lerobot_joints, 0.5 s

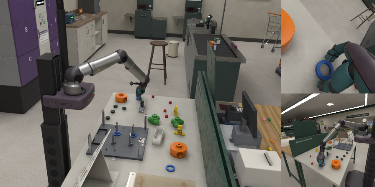R joints -45 78 8 55 -137 -39 83, 404 558 14, 0 0 -100, -34 94 0, 57, tips 15 11 124, 24 83 125, 6 83 125, -10 40 66, -22 39 59. Torso joints 827. Base. Camera 647 -1486 964, -10 91 -40, 99 13 4
{"j1.pos": -45.1, "j2.pos": 77.8, "j3.pos": 8.1, "j4.pos": 54.5, "j5.pos": -137.0, "j6.pos": -38.5, "j7.pos": 83.3, "grip.pos": 60, "thumb_x.pos": 14.8, "thumb_y.pos": 10.5, "thumb_z.pos": 124.0, "index_x.pos": 23.7, "index_y.pos": 82.7, "index_z.pos": 125.4, "middle_x.pos": 6.0, "middle_y.pos": 83.2, "middle_z.pos": 125.1, "ring_x.pos": -10.0, "ring_y.pos": 39.8, "ring_z.pos": 65.8, "little_x.pos": -21.5, "little_y.pos": 38.7, "little_z.pos": 59.5, "t1.pos": 827.3, "forward.pos": 0.0, "left.pos": 0.0, "turn_left.pos": 0.0}

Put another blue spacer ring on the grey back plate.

{"j1.pos": -45.4, "j2.pos": 78.1, "j3.pos": 7.7, "j4.pos": 54.1, "j5.pos": -137.3, "j6.pos": -38.8, "j7.pos": 83.3, "grip.pos": 49, "thumb_x.pos": 14.8, "thumb_y.pos": 16.5, "thumb_z.pos": 124.0, "index_x.pos": 23.7, "index_y.pos": 77.7, "index_z.pos": 125.4, "middle_x.pos": 6.0, "middle_y.pos": 78.2, "middle_z.pos": 125.0, "ring_x.pos": -10.0, "ring_y.pos": 39.8, "ring_z.pos": 65.4, "little_x.pos": -21.0, "little_y.pos": 39.3, "little_z.pos": 59.1, "t1.pos": 827.2, "forward.pos": 0.0, "left.pos": -0.1, "turn_left.pos": 0.0}
